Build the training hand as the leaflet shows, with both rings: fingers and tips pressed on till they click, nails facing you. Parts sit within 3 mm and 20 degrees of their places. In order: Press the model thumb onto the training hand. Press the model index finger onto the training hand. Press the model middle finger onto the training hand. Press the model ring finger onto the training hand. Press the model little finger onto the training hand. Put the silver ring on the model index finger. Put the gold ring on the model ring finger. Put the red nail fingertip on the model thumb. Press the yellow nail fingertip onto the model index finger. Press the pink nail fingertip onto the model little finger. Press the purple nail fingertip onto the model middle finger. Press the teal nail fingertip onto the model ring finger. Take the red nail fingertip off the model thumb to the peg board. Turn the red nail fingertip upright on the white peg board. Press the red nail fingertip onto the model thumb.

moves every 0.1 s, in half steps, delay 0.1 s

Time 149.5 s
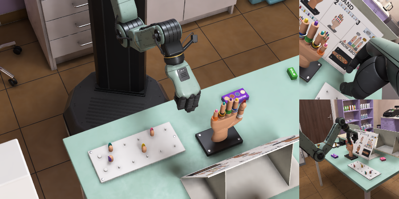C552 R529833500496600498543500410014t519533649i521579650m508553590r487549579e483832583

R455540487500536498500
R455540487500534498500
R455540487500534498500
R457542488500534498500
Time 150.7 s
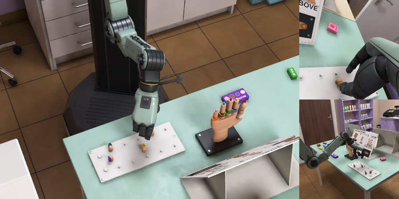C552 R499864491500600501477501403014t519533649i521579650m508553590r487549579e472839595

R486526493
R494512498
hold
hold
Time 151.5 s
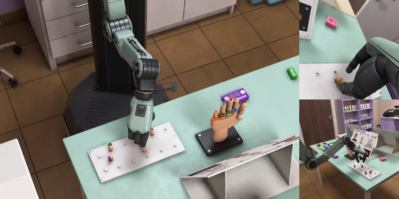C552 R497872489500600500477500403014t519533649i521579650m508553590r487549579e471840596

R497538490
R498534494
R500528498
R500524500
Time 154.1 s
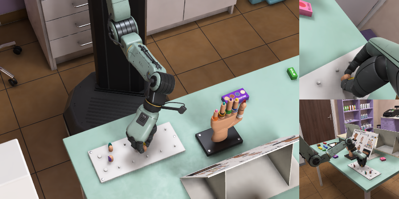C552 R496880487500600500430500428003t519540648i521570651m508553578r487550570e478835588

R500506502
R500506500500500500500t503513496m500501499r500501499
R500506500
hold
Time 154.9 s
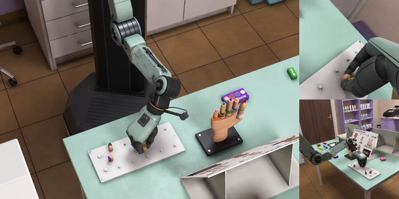C552 R496882487500600500425500434003t520539648i521570651m508554576r487551568e479835587

Rt500499500i500501500
hold
hold
Rt500499500i500501500
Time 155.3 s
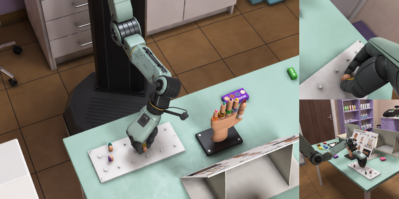C552 R496882487500600500425500433006t520537649i521571651m508554576r487551568e479835587

Rt500497500i499503500
Rt500493500i499509499m500499503r500499503
Rm500499504r500498507
Rt500497500m500499509r500497508
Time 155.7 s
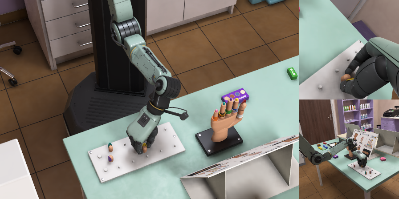C552 R496882487500600500425500433011t520534649i521574651m508554577r487551568e479835588

Rt500501500i500501500m500500505r500498508
Rt500502500
Rm499500503r500500503
hold
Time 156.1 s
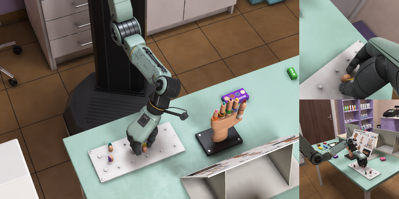C552 R496882487500600500425500433015t520532649i521580650m508553584r487548578e479835588

hold
R500484500m500500503r500500501
R500468500
R500464500496496498500
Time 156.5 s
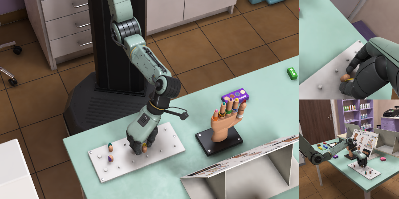C552 R496879487500600500425500433014t520533649i521580650m508552587r487548579e479835587

R498468502492490494500m500500502
R496476504489482487500
R496486504487478483500m500500501
R494494504485476481500
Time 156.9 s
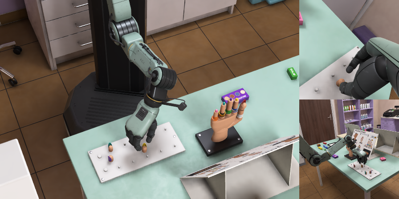C552 R496873487507600494432500426014t520533649i521579650m508552590r487548580e474838594

R494500502485476481500
R494506502485476481500
R496510502485476479500
R496512502487476477500
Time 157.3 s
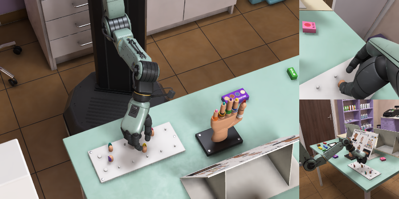C552 R496873487523596486448500415014t520533649i521579650m508552590r487548580e467842603

R494514502489478477500
R494514502489478477500
R496516500489478477500
R496522500493486484500
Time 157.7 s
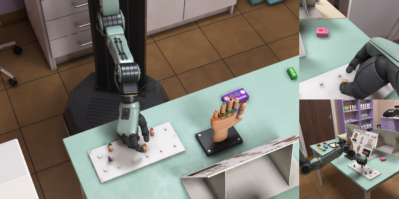C552 R496876488540590484462500408014t520533649i521579650m508552590r487548580e463844609

R496528500498494492500
R500528500500498498500
R500522500
R500512500
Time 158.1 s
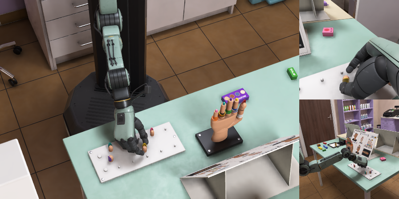C552 R496881487548587485469501405014t520533649i521579650m508552590r487548580e461844611

hold
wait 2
Rt500503500i500497500
Rt500505500i500496500
Ri500496500
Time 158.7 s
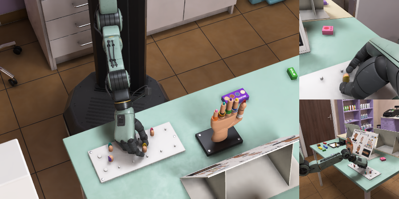C552 R496882487547587485468500405013t520533649i521579650m508552590r487548580e461844611

Rt500504500i500495500
Rt500504500
Rt500504500i501495500
Rt500504500i501495500
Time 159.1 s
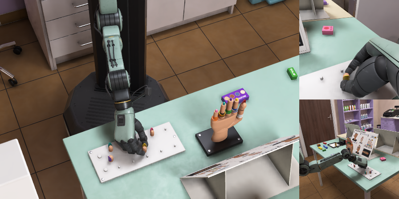C552 R496882487547587485468500405005t520539649i521573650m508552590r487548580e461844611

Rt500502499i501497499
Rt500507497i501493497m500500497r500501497
Rt501512496i502489496m500499496r500500496
R500498500m500500496
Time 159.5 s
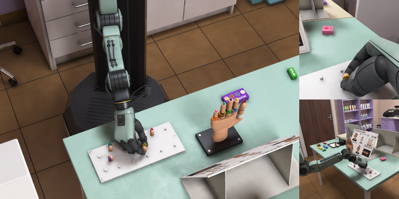C552 R496882487547587485468500405003t520540649i522572650m508552589r487548579e461844611

R500494500m500500496r500500497
R500488500m500500496r500500497
R500484500i501489496m500500496r500500497
R500478500m500500496r500501497
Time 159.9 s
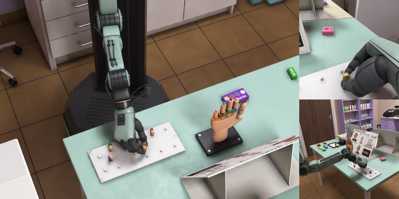C552 R496881487547587485468500405002t520541648i522571650m508552584r487549575e461844611

R500470500m500500496r500501497
R500468500
R500470500t502511497m500500497r500501497
R500480500
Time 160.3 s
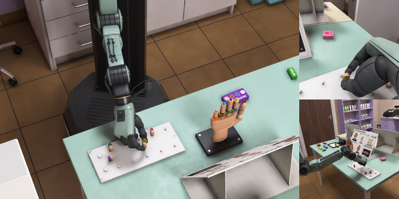C552 R496874487547587484468500405002t520541648i522571650m508552579r487549571e461844610

Rm500501498r500501498
Rr500501498
R500500500
hold
R504492502
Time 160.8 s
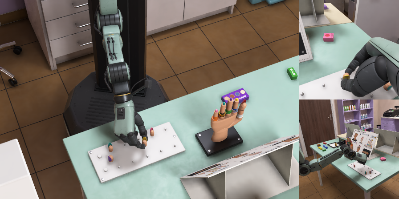C552 R496872487547587485468500405002t520540648i522571649m508553576r487551568e461844609

R510478503
R518464503
R526456505500498500500
R538454508500496500500
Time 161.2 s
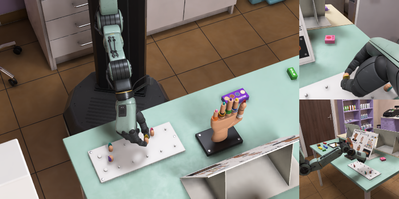C552 R498868488548587484468500405002t520540648i522571649m508553576r487551567e462844608

R546448509500492500500
R555444511500486500500
R563440514500482500500
R571436514500480500500
